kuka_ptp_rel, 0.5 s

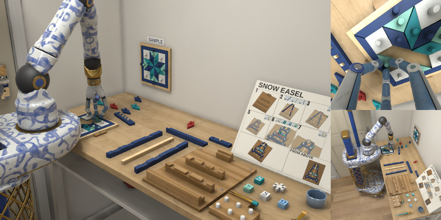R joints 4 35 27 127 -39 25 -65, 401 123 37, 2 0 -100, -50 87 -1, 18, tips 0 -17 146, 15 8 146, -14 9 146. Torso joints 549. Base. Camera -521 -1190 696, 67 64 -37, 69 -72 0

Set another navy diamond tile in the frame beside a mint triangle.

PTP_REL {A1 2.24, A2 1.71, A3 4.77, A4 -16.62, A5 5.05, A6 12.94, A7 -6.95}
GRIP(32.5)
SET_thumb({thumb_x 0.0, thumb_y -3.1, thumb_z 0.0})
SET_index({index_x 1.9, index_y 1.0, index_z 0.0})
SET_middle({middle_x -2.4, middle_y 1.2, middle_z 0.0})
